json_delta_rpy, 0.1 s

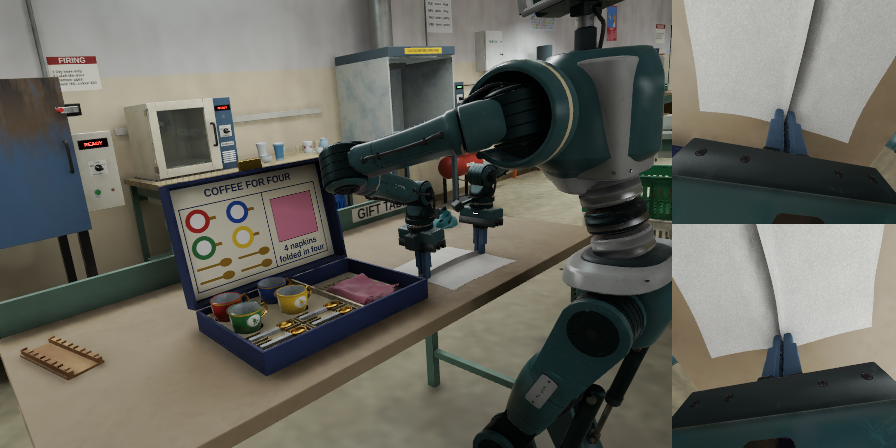R 357 -140 14, 2 7 -100, 100 -3 2, 2. L 365 94 14, 1 -7 -100, -100 2 -1, 4. Base. Camera -381 1001 449, 74 -63 -24, -66 -74 -10

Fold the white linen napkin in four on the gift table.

{"right": {"position": {"x": 0.1, "y": 0.0, "z": 2.0}, "grip": 0.00}, "left": {"position": {"x": -0.1, "y": 0.0, "z": 2.0}, "grip": 0.05}}
